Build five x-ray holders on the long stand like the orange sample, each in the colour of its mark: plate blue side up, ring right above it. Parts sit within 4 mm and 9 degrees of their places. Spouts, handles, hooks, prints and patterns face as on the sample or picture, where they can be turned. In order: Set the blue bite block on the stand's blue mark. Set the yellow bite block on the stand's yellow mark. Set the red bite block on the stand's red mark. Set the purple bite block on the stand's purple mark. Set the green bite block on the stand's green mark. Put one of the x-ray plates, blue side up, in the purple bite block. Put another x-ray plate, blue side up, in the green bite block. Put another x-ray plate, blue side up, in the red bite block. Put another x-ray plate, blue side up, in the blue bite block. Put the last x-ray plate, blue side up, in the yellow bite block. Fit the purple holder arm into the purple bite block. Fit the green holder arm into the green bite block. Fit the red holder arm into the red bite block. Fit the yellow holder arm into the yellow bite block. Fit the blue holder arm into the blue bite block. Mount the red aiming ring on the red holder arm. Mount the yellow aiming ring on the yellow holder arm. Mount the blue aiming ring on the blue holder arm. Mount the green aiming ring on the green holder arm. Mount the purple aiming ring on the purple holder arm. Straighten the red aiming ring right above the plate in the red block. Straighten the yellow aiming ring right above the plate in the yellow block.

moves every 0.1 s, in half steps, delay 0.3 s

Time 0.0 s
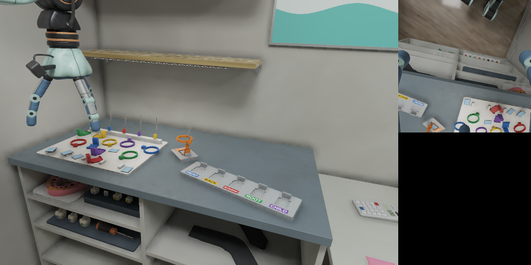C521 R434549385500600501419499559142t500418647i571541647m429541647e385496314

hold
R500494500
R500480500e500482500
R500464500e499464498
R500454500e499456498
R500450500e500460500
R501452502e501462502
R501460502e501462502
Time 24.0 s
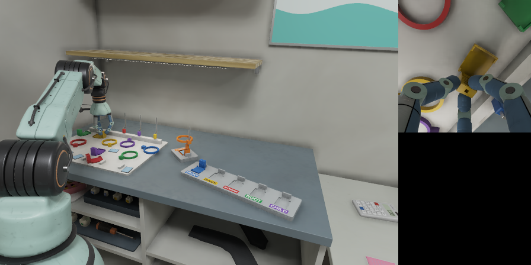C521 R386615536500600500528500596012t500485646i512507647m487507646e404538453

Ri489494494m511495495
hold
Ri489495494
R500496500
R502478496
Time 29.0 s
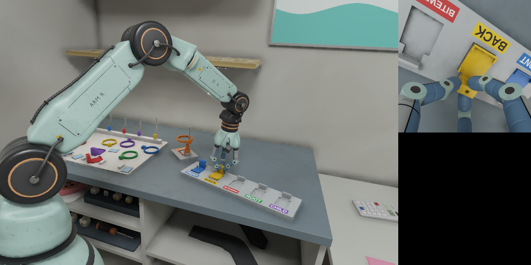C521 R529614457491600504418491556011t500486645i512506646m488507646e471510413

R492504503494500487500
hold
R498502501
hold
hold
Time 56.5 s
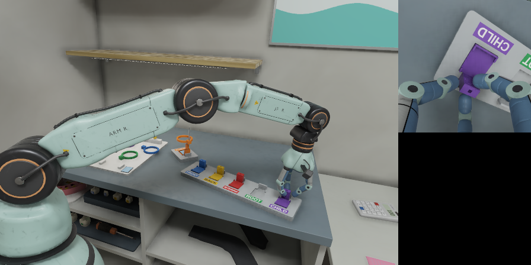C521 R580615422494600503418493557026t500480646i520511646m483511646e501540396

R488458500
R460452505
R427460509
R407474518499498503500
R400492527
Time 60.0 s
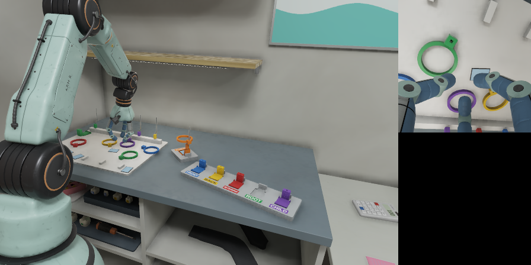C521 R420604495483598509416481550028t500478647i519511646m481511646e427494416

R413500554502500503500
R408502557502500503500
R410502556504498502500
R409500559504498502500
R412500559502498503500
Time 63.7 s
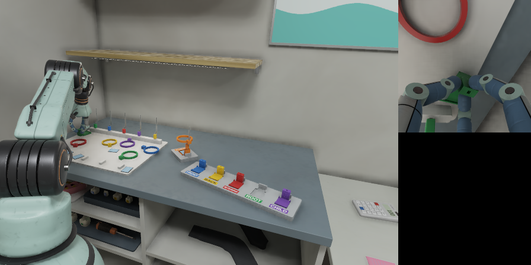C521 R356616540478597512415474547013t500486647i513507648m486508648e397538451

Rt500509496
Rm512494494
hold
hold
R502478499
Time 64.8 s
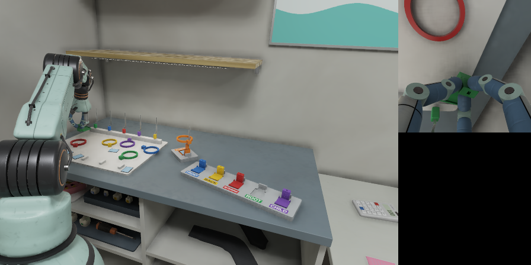C521 R359606536478597513418474552010t500488646i512506646m488507646e400526446

R572500446490536499500
R571500451490534499500
R574500452490536499500
R574500452490536499500
R572500453490534499500
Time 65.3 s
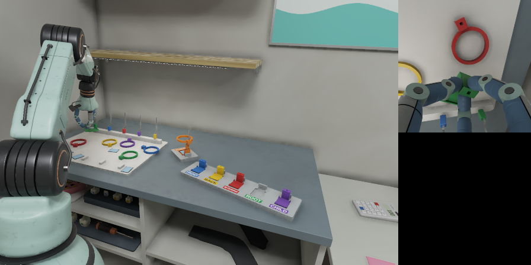C521 R375603522481597511436479574010t500488646i512506646m488507646e408512437

R575500454489534498500
R575500454489536498500
R573500455492536498500
R573500455492536498500
R574500456492534498500
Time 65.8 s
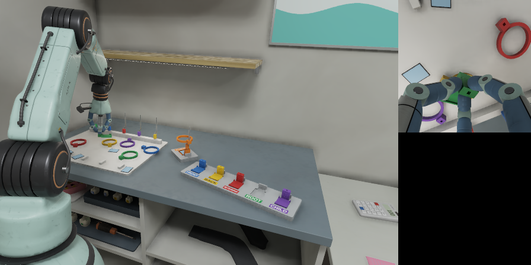C521 R398604508485598508468487594010t500488646i512506646m488507646e418500426

R574500456493534497500
R574500456493534497500
R574500456492534495500
R574502456492536495500
R575500458493536497500
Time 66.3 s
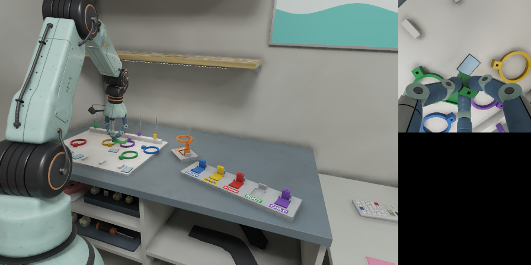C521 R417604497488599506498494600010t500488646i512506646m488507646e424495420

R575500458493536497500
R575500458493536497500
R575502458493534497500
R578500459495536496500
R575500461495536496500
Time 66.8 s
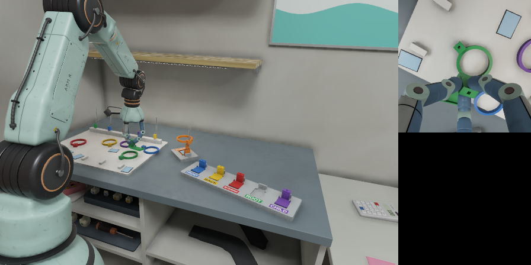C521 R440604484492600503535500594010t500488646i512506646m488507646e431491412

R576500460494536494500
R576502460494536494500
R578502461495536496500
R578500461497534495500
R576500463497534495500
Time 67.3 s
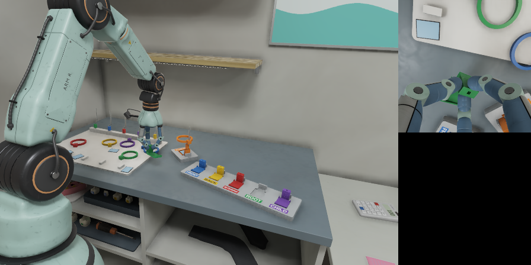C521 R462604472495600501565503576010t500488646i512506646m488507646e436490408

R578500461497536495500
R579502463496536493500
R577500464496534493500
R579500463497536495500
R579502463498536494500
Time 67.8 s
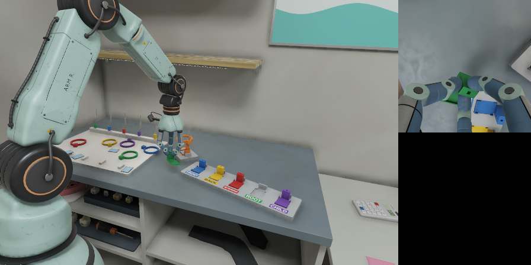C521 R483605462498600499587502549010t500488646i512506646m488507646e443491407

R579502463498536494500
R580500465498536494500
R580500465497536492500
R580502465497536492500
R581500467498536494500
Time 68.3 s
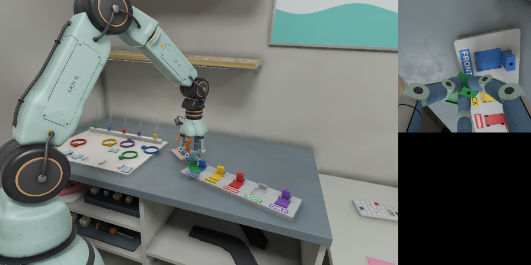C521 R503605453502600497598499520010t500488646i512506646m488507646e449494406

R579502468498534494500
R581502467500536493500
R580500469500536493500
R581500471499536491500
R584502474499534491500
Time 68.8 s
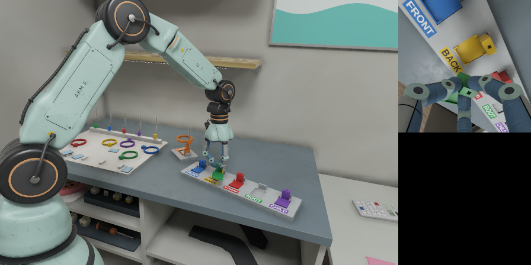C521 R526605443505600494599494486010t500488646i512506646m488507646e460499406

R584504479500534493500
R578510488500528493500
R566520495501520494500i487495493m512495494
R543528500501512497500
R525530503
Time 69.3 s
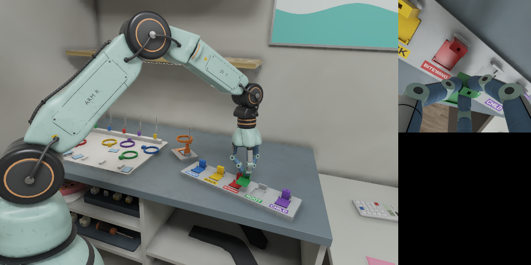C521 R549605436508599491588489454010t500488646i512506646m488507646e473507406

R509518503501500497500
R501506502
hold
hold
R502506499503492498500
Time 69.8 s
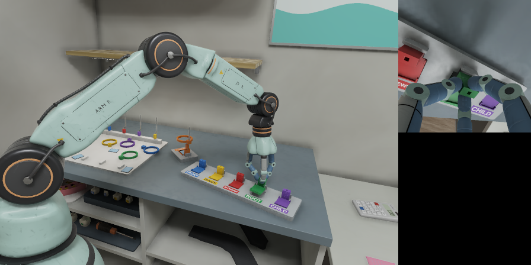C521 R560612435510599491582487445010t500488646i512507646m488507646e481516407

R502514499506488498500
R502514499504492499500
R503510501
R504504499
R507502496
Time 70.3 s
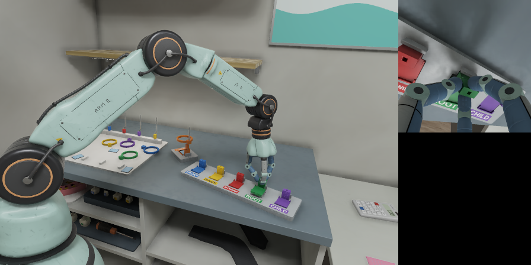C521 R560614435512599494585487449010t500488646i512507646m488507646e481515406

R505504497
R502506499499500498500
R496508501497500492500
R492510503495500489500
R495508503496500493500
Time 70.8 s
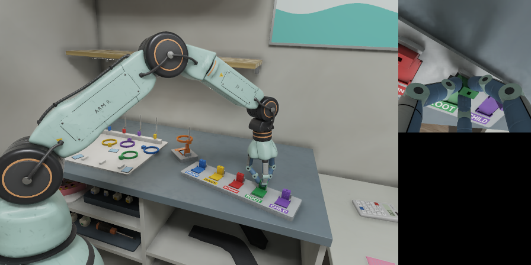C521 R561614435512599494585487449010t500488646i511507646m488507646e482516406

hold
R500506500500500500500
Ri488494494m513496494
hold
R501504497
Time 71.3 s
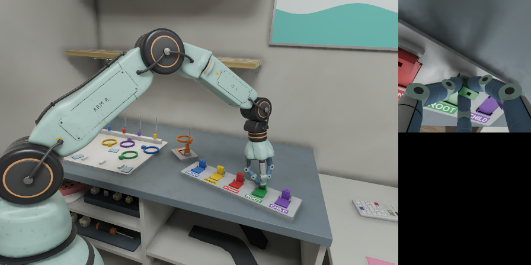C521 R560615435518598492584480450010t500488646i511507646m487506646e479514407

R501496497502500503500
R501490497502500506500
R499488496503500508500
R497488495504500509500
R498492497504500507500
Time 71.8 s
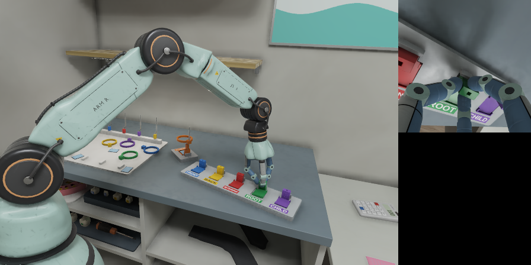C521 R560614435517598492584482450010t500488646i512507646m488507646e480514407

hold
hold
hold
R501506504506498501500
R503510508510496501500
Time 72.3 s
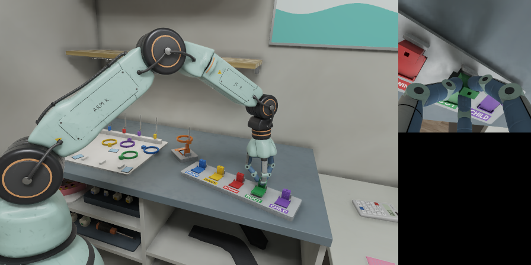C521 R560612434512599495585487449010t500488646i512507646m488507646e480514405

R503508505507498500500
R504506502504500499500
R504506499m514497493
R506504498
hold
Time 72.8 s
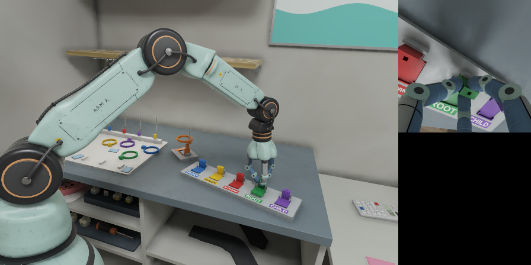C521 R560614435511599500586490450010t500488646i511507646m487506646e481514405

R502506499499500498500
R498510501496500493500
R495510503494498487500
R494504502
hold
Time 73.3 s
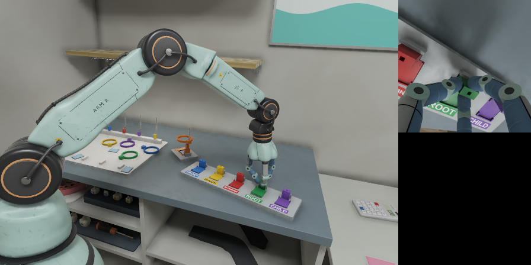C521 R561615435512599500586489450010t500488646i512507647m488506646e481514405

hold
R500500500t500505497i491495495m510498496
R500498500t500502499i497498499m504499499
Rt500499500i501501500m499501500
Rt500497500i503502500m497502500
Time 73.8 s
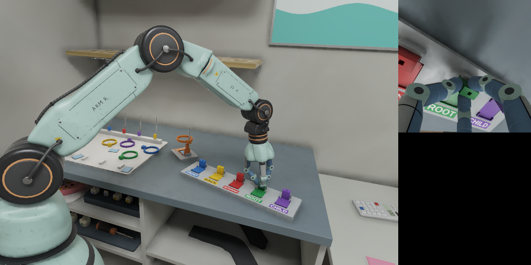C521 R560615435517598498586484451010t500488646i511507647m487507646e479513406

R500498500t500495500i504502500m496503500
Rt500491500i507504499m493504500
Ri505503500m496503500
hold
R500498500i501500500
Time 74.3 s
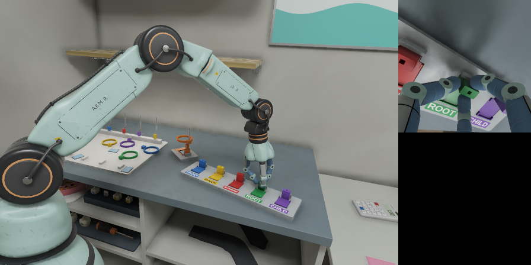C521 R560615435517598498586484451021t500483646i516510647m483509646e479513406

R498480497
R497458495t500500501
R498440497
R499432498
R500456500
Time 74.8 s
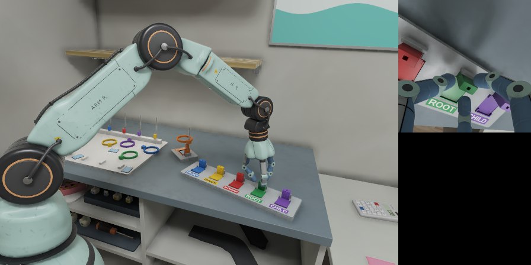C521 R559611435517598498586484451028t500478646i519511646m481511646e477510405

R502486499
R502500499
hold
hold
hold
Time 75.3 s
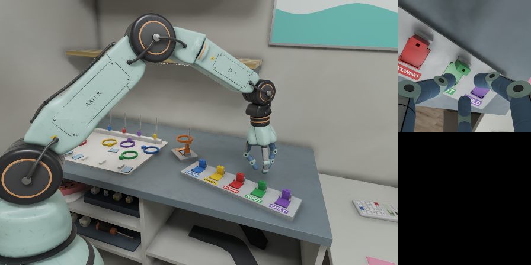C521 R559601434517598498586484451028t500478647i519511646m481511646e475507403

Rt500497501i503502501m498501501
Rt500483505i515509505m485509505
Rt500464505i533519505m467519505
Rt500453500i544525500m456526500
Rt500459495i538522495m462522495
Rt500473494
hold
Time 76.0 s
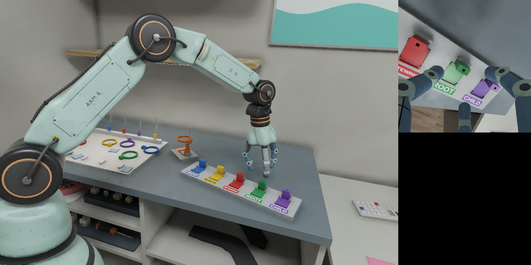C521 R559601434517598498586484451077t500452653i540523652m460523652e475507403

hold
hold
Rt500501500
R492496503t500512500i490495500m510494500
R476488506t500513500i489494500m511494500
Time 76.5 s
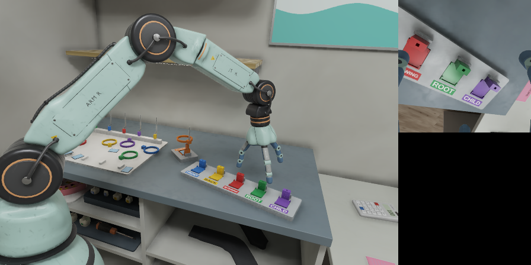C521 R559601434517598498586484451142t500417646i571541646m429541646e475507403

R454488513498498501500t500511500i490494500m510494500
R428496521498492501500t500507500i491494500m509494500
R409506526498486501500t500506500i490494500m510494500
R400510527497482502500t500505500i490494500m510494500
R396510527496478505500t500506500i490494500m510495500
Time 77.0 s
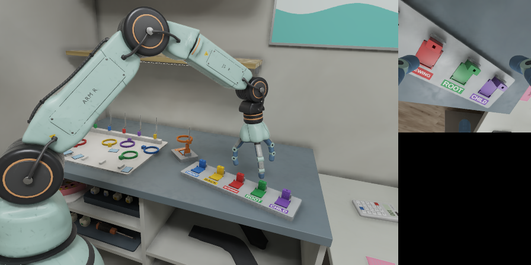C521 R549600437517598498587484453118t500432647i558534647m442534647e468502403

R400510527496478505500t500507500i490494500m510494500
R400510527496478505500t500508500i490494500m510494500
R399510528499478506500t500509500i490494497m510494497
R399510528499478506500t500509500i490494492m510494492
R400508527496478505500t500509500i490494489m510494489
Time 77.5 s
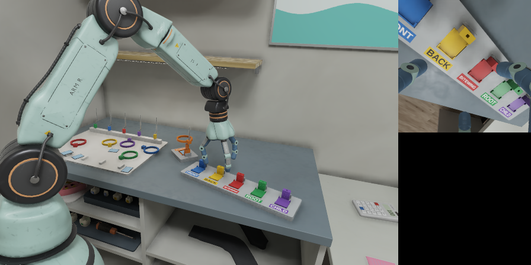C521 R521602445516599497595484472088t500442647i543524647m457525647e453494404

R400508527496478505500t500509499i491495489m509495489
R399510528499478506500t500512492i496498494m504498494
R399510528499478506500t500512489i497499497m503498497
R400508527498478504500t500512488
R399508528498478504500t500507497i497498498m503498498
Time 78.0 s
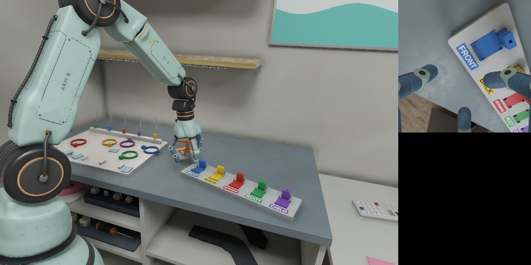C521 R496605451513599498599487491057t500455646i528516635m472516635e443490403

R399506528499478506500t500498503i499499499m501500499
R399506528499476506500t500499500
R400506529499478506500t500500498i499499500m501500500
R401506528499478506500t500503497i496498498m504497498
R399506528499478506500t500503497i501501500m499500500
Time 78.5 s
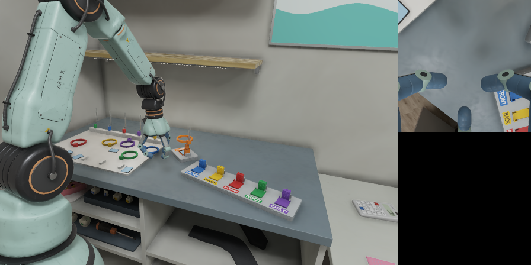C521 R465607460510599499598490515046t500466638i526515632m474515632e432487402

R399506528499478506500
R400506529499478506500t500501498
R398504530499476506500m499501501
R401504528501478504500
R397504529501478504500
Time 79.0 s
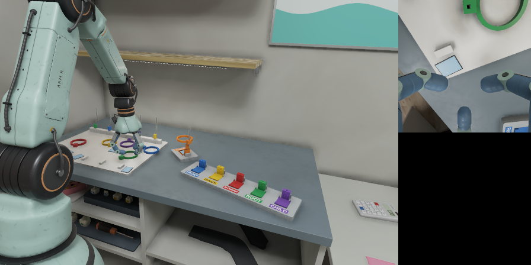C521 R436609467507600499593494536044t500470633i526515632m474515632e426487405

R397504529499478506500
R399504528499476506500
R401504528501478504500
R400504529501478504500
R400504529501478504500
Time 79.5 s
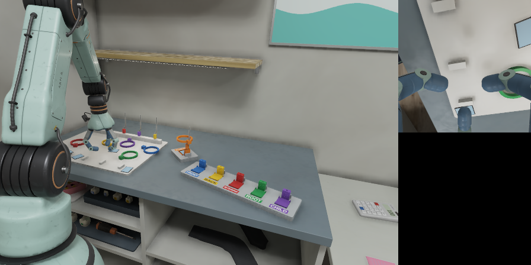C521 R408610474504600499583497556045t500470632i527515632m474515633e418490411

R399502528501478504500
R399502528501478504500
R409506526501480504500
R426514522501486504500
R445522514499492503500
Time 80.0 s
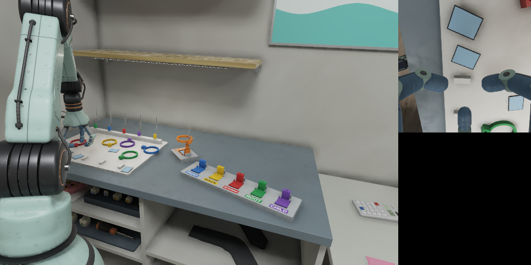C521 R380610482502600500569499572045t500470632i527516632m474515633e408496419

R468530509501496502500
R486528504
hold
hold
R502500499
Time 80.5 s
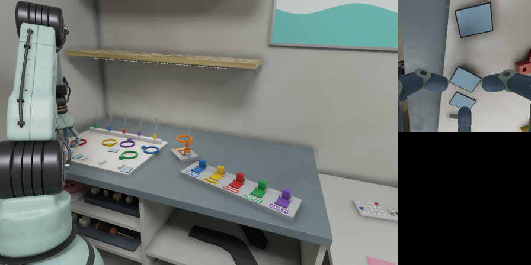C521 R366616486500600500564500577045t500470632i527516632m474515633e400502425

hold
hold
R502514499
R503526498
R504524499
R503516501500498500500
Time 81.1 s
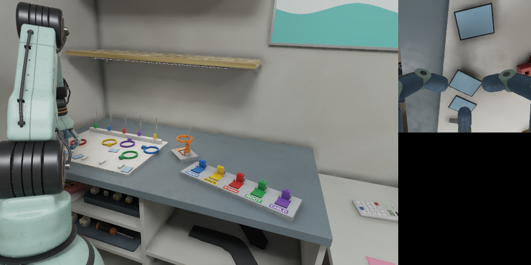C521 R366617486500600500564500577045t500470632i527516632m474515633e400502426

R500510500
R500506500
R500504500
hold
hold
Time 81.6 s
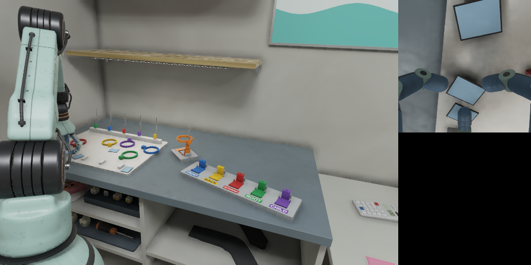C521 R367622485500600500563500578045t500470632i527516632m474515633e400504428

Rt500507500i495497500m505497500
Rt500511500i490494500m510494500
Rt500501500i497498500m502499499
Rt500502499i497498499m503498498
Rt500502498i497499497m504498497
hold
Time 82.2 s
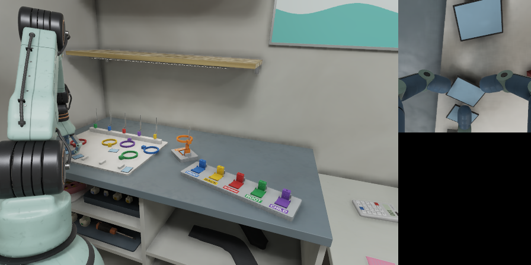C521 R367623485500600500563500578031t500477633i521512633m479512633e400504428

Ri497499499
hold
hold
R500478500
R504456499
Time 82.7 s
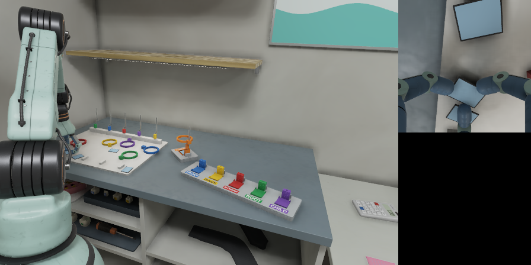C521 R367623485500600500563500578031t500477631i521512632m479512632e400504428

R527448490
R556452480
R580472472
R595492467498500501500
R599500464497498499500
